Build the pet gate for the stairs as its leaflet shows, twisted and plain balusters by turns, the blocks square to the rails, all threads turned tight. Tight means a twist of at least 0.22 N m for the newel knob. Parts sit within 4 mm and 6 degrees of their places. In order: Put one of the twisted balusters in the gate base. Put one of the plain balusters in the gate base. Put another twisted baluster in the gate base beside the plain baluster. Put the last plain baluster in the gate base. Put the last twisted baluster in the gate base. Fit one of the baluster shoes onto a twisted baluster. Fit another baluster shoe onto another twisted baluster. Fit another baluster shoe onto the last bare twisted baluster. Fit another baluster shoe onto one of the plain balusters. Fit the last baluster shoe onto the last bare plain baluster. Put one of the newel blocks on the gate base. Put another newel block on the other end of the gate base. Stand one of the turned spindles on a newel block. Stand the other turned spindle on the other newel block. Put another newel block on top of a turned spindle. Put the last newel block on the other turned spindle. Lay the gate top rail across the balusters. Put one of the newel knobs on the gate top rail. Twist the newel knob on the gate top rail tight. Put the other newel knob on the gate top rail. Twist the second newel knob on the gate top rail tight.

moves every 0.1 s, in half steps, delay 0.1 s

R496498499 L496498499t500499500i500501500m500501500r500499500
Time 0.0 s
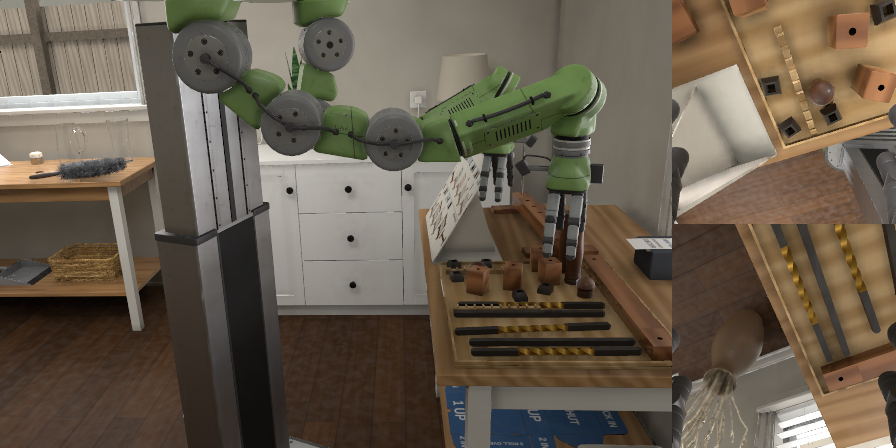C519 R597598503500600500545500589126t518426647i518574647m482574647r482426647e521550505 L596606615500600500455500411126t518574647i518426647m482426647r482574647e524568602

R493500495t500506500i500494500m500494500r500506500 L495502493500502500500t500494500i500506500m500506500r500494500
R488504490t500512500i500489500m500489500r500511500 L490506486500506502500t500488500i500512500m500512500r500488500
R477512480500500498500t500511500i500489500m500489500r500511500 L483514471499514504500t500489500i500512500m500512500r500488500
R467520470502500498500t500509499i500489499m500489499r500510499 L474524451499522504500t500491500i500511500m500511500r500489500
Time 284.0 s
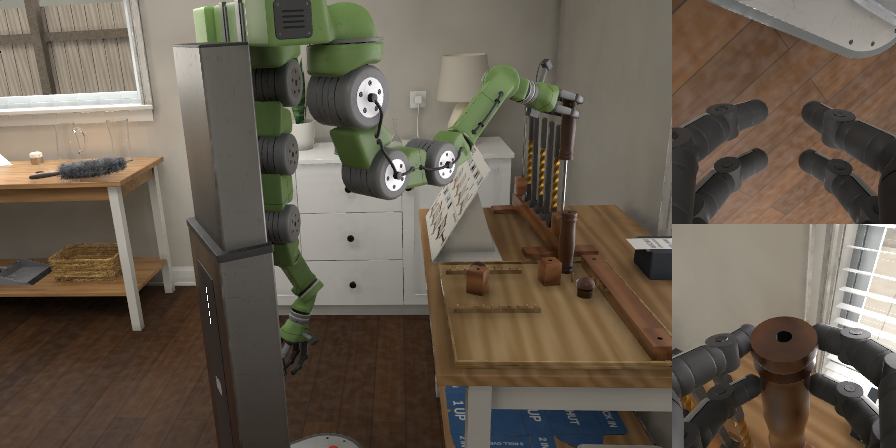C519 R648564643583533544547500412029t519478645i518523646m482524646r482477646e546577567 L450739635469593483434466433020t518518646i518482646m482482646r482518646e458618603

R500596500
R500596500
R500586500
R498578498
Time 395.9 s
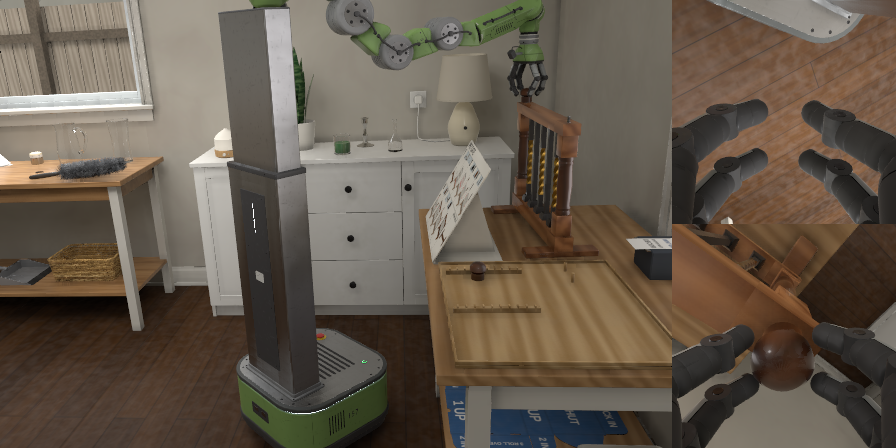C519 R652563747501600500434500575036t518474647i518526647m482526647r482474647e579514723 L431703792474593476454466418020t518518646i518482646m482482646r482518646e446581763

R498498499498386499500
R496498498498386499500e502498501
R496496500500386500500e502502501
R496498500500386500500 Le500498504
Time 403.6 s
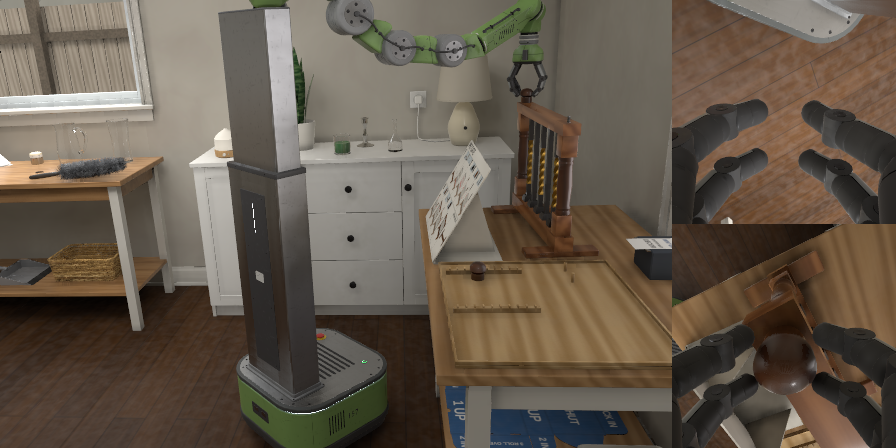C519 R652563746501600500590499456036t518474647i518526647m482526647r482474647e582526724 L431703792474593476454466418020t518518646i518482646m482482646r482518646e446581763

R496498500500392500500
R496496500500388500500
R496496500500386500500e494476499 Le499502502
R498498499500386500500
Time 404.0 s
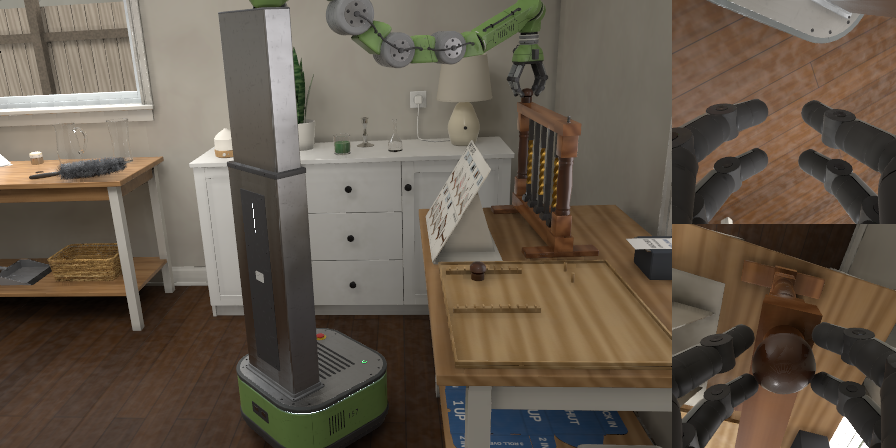C519 R652563746500600500595499532036t518474647i518526647m482526647r482474646e581524723 L431703792474593476454466418020t518518646i518482646m482482646r482518646e446581763

R498498499500386500500
R496498500498388499500
R496498500498388499500
R497498501500386500500
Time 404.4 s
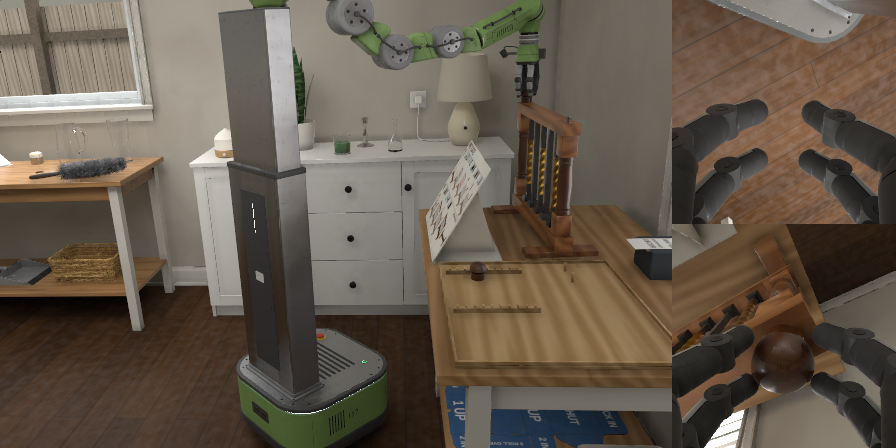C519 R652563746501600500540500592036t518474647i518526647m482526647r482474646e580519723 L431703792474593476454466418020t518518646i518482646m482482646r482518646e446581763

R498496499500386500500e496472498 Le499502502
R496498498500386500500
R496498498498388499500e497490501
R496498500498388499500
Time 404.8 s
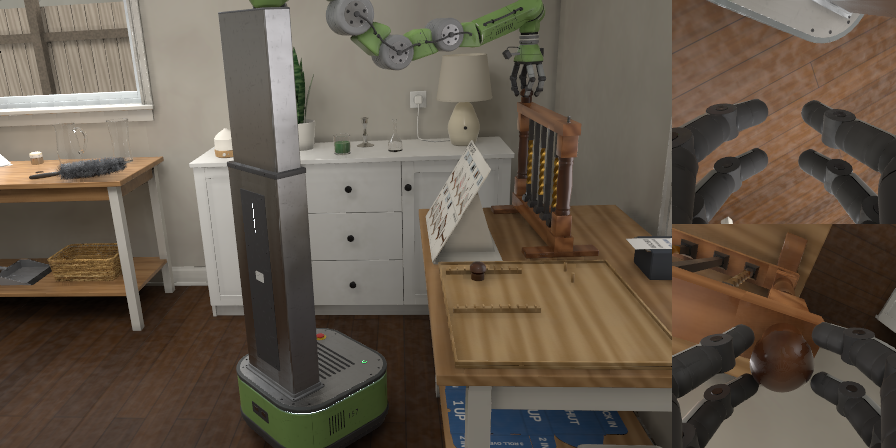C519 R652563746500600500458500591036t518474647i518526647m482526647r482474646e579514723 L431703792474593476454466418020t518518646i518482646m482482646r482518646e446581763

R496498500500386500500e502498501
R497496501500386500500e502502501
R498498499498386499500e502506501
R496498500498386499500
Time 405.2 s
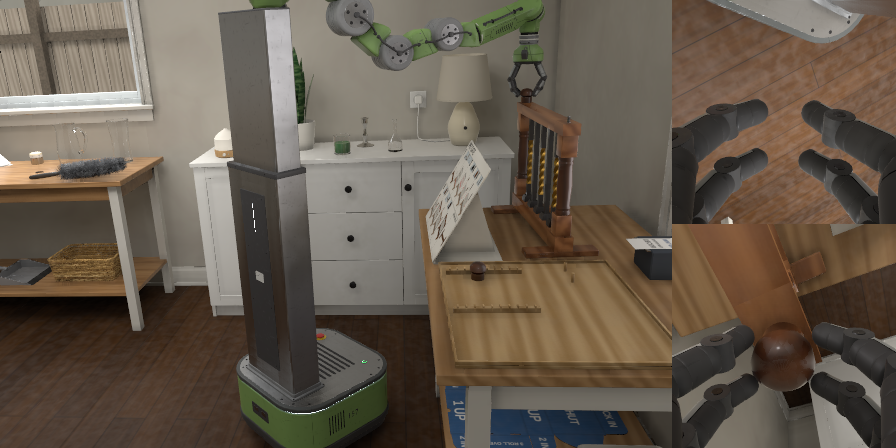C519 R652563746501600500405500530036t518474647i518526647m482526647r482474646e579514723 L431703792474593476454466418020t518518646i518482646m482482646r482518646e446581762

R496498500500388500500e500496500
R496496498500386500500e502502501
R496498498500386500500e502504501 Le500498504
R498498499500386500500e502500501
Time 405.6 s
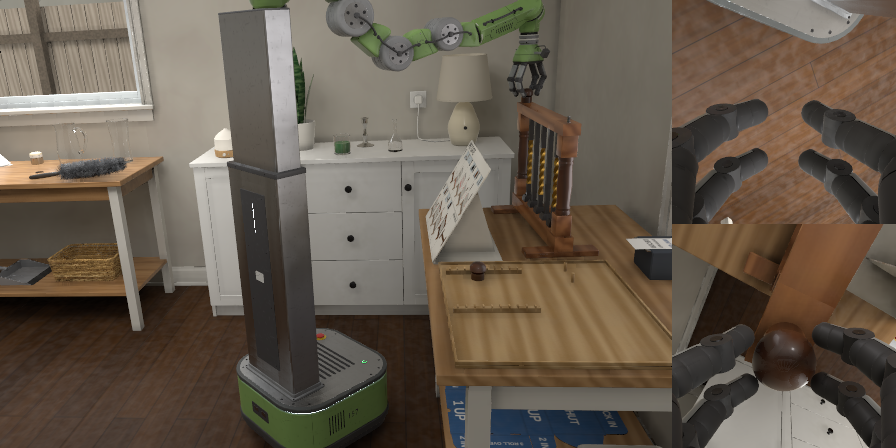C519 R652563746500600500414500449036t518474647i518526647m482526647r482474646e579514723 L431703792474593476454466418020t518518646i518482646m482482646r482518646e446582762

R497498501500386500500e502502501
R496498500498386499500
R496498500498386499500e499496502
R496498498500388500500e502502501
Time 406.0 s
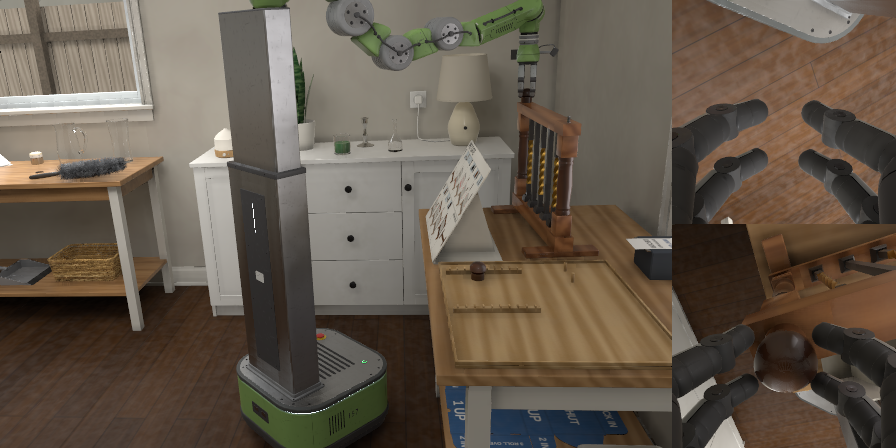C519 R652563746500600500480500402036t518474647i518526647m482526647r482474646e579514723 L431703792474593476454466418020t518518646i518482646m482482646r482518646e446581762

R498498499500388500500
R498496499500394500500e502498501
R496496500500432500500 Le501498507
R496500500500474500500
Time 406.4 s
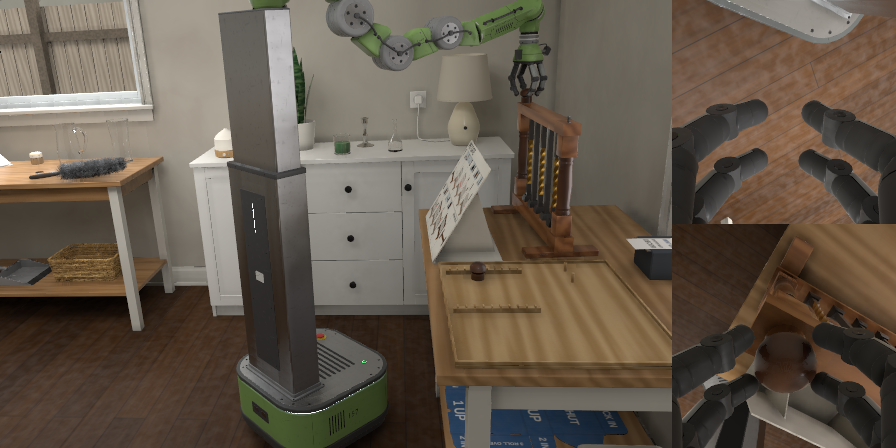C519 R652563746500600500554500416036t518474647i518526647m482526647r482474646e579513723 L431703792474593476454466418020t518518646i518482646m482482646r482518646e446582762

hold
hold
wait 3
R499498497
hold
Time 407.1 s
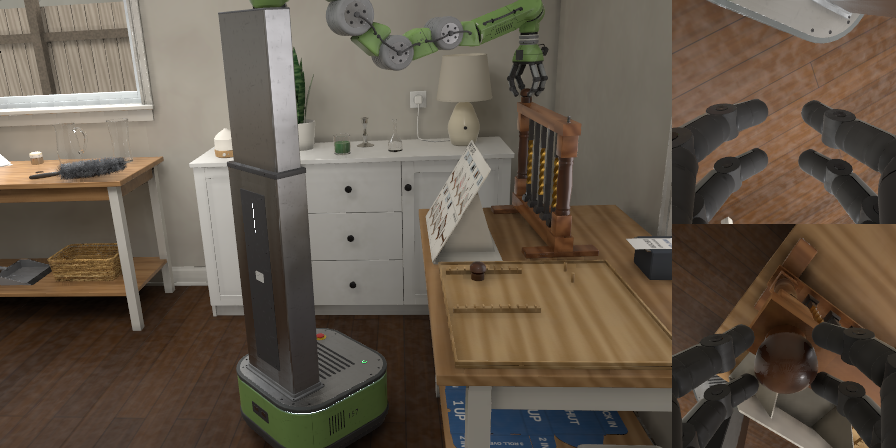C519 R652563746500600500558500418036t518474647i518526647m482526647r482474646e579513723 L431703792474593476454466418020t518518646i518482646m482482646r482518646e446581763

hold
hold
Rt500505500i500494500m500494500r500505500
Rm500490500r500510500
Rt500505500i500494500m500495500r500505500
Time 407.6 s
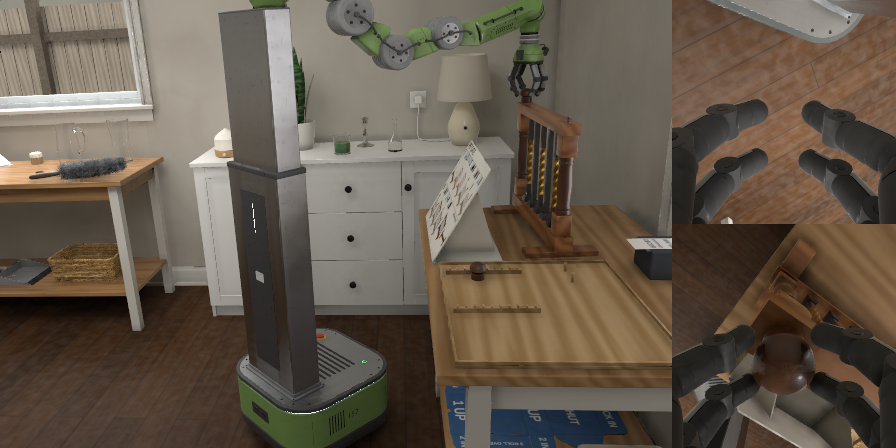C519 R652563746500600500558500418031t518477647i518523647m482523647r482476647e579513723 L431703792474593476454466418020t518518646i518482646m482482646r482518646e446581763

Rt500505500i500494500r500505500
Rt500505500m500500499r500499500
Rt500510496i500485494m500483494r500516494
Rt500517492i500474487m500471487r500528487
Rt500518491i500471485m500469485r500531485
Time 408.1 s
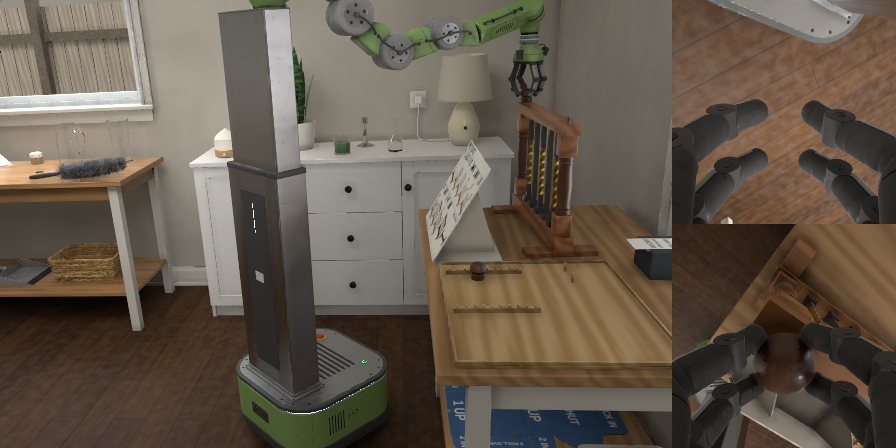C519 R652563746500600500558500418020t519482647i518518647m482520646r482480647e579513723 L431703792474593476454466418020t518518646i518482646m482482646r482518646e446581763

R496496500500524500500i500474487m500471487r500529487
R497496501501570498500t499517492i500473486m500471486r500530486
R497496501501602498500t499517492i500472486m500470486r500531485
R497496501501612498500t499519491i500470484m500468484r500533483
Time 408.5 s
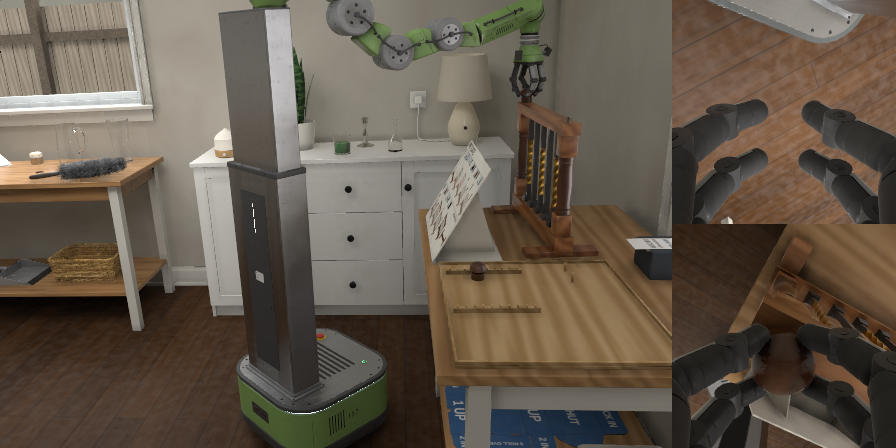C519 R652563746500600500538500407016t519484645i518516646m482518646r482482646e579515723 L431703792474593476454466418020t518518646i518482646m482482646r482518646e446581763

R497496501500614500500t499522489i500466481m500464480r500536480
R497496501500614500500t499524487i500463477m500461477r500539477
R496496503501614498500t499525486i500462476m500459475r500541475
R496496503501614498500m500460476r500540476
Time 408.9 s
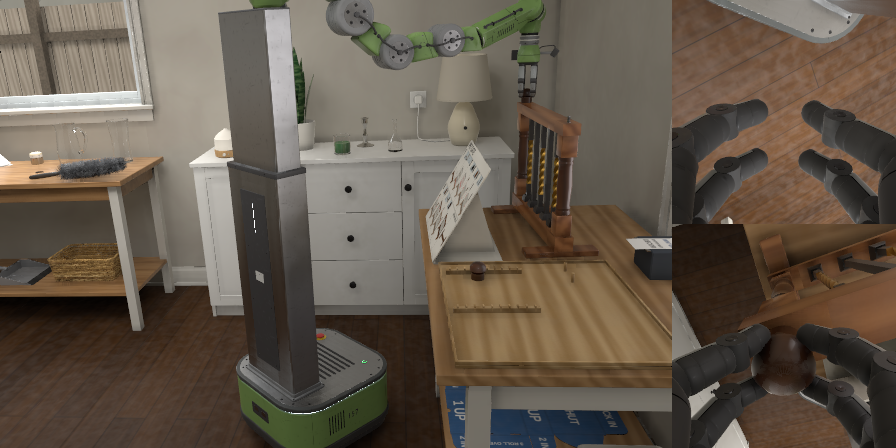C519 R652563746500600500457500410015t519485645i518516646m482518646r482482646e580519723 L431703792474593476454466418020t518518646i518482646m482482646r482518646e446581763

R496496503501614498500t499524487
R496496503500614500500
R496496503500614500500
R498496504501612498500e505508503
